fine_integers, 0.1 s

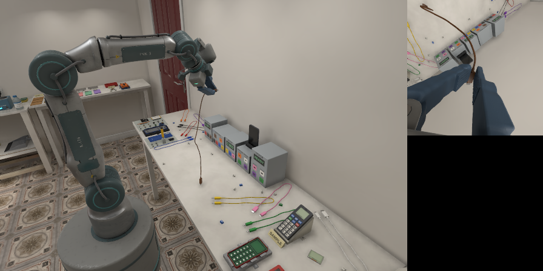R 525 69 494, 59 29 -76, 53 57 63, 10. Base. Camera 50 -740 776, 41 78 -47, 87 -49 -5
52542,6860,49378,10471,23653,7420,1002,0,0,0

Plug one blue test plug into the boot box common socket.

52596,6925,49358,10478,23652,7422,761,6,11,1
